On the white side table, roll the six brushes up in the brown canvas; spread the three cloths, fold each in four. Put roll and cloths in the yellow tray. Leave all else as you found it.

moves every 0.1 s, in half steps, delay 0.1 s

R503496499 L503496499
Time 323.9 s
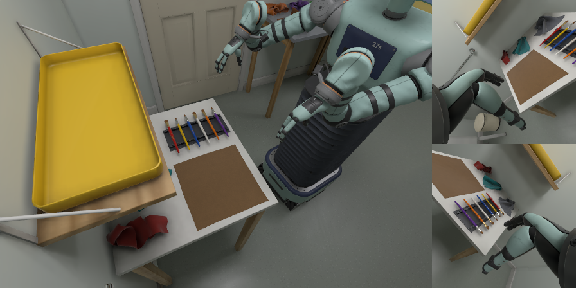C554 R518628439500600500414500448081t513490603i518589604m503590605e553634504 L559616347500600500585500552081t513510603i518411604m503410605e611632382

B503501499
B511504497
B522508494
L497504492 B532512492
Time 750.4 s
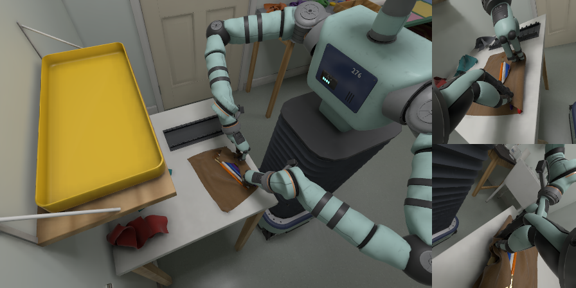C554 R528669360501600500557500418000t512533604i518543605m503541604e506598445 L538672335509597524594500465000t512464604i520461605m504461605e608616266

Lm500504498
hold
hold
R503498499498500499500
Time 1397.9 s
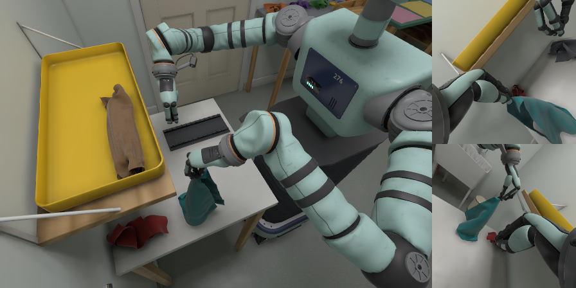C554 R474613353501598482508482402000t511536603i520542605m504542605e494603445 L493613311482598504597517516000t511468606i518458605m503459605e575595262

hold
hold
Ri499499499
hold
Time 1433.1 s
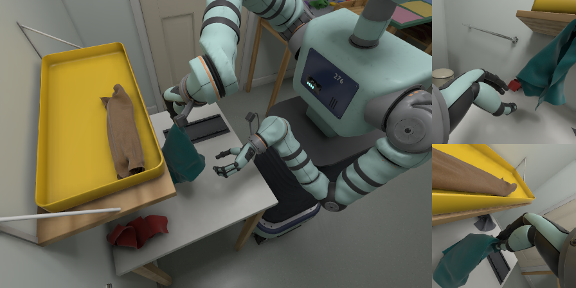C554 R480598339496600503429495570000t510531606i518542605m503545606e515540393 L506641335413548509511502599030t513482604i518440605m504439605e599659317

R502498501502508501500 L493500514504492502500
R502496501500504500500 L498498508
R502496501
L502496501
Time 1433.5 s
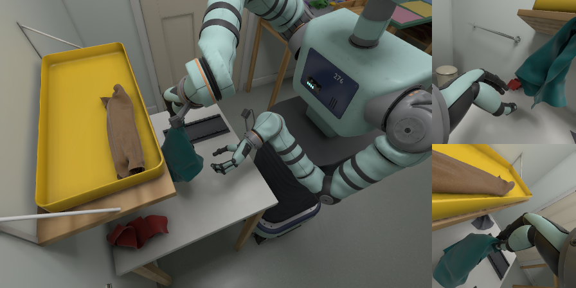C554 R480598339496600504433495574000t510531606i518542605m503545606e517541391 L504642338412547506507500600030t513482604i518440605m504439605e597659322

hold
hold
hold
hold
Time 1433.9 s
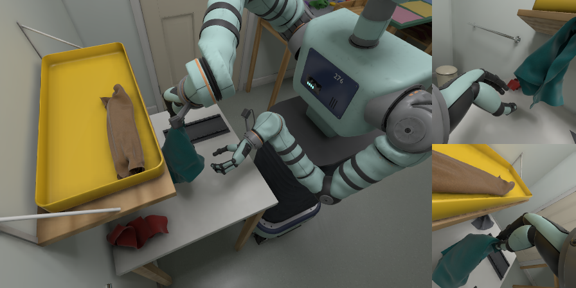C554 R480598339496600504433495574000t510531606i518542605m503545606e517541391 L504641338412547506507500600030t513482604i518440605m504439605e597659322

hold
hold
hold
hold
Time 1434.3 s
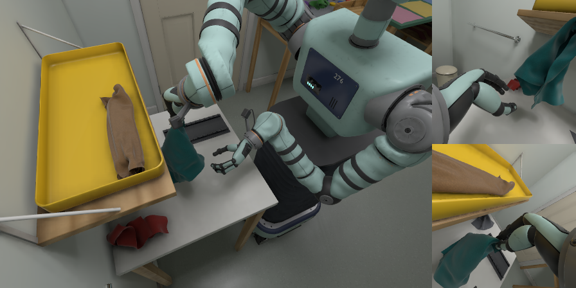C554 R480598339496600504433495574000t510531606i518542605m503545606e517541391 L504641338412547506507500600030t513482604i518440605m504439605e597659322

hold
hold
hold
hold
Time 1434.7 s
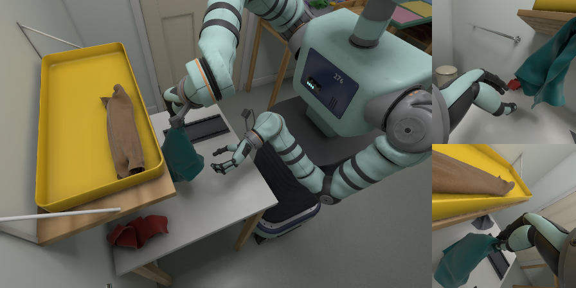C554 R480598339496600504433495574000t510531606i518542605m503545606e517541391 L504641338412547506507500600030t513482604i518440605m504439605e597659322

hold
hold
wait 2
L501498503t500501500i500499500
L497498505502500501500m500499500
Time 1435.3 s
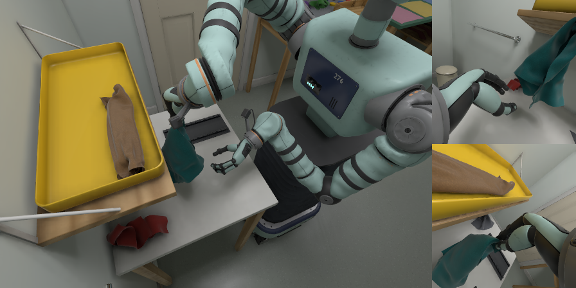C554 R480598339496600504433495574000t510531606i518542605m503545606e517541391 L504641338412547506507500600030t513482604i518440605m504439605e597659322

L493496505501500503500
L488498505500502504500
L485500508500502504500
L480498508500502504500
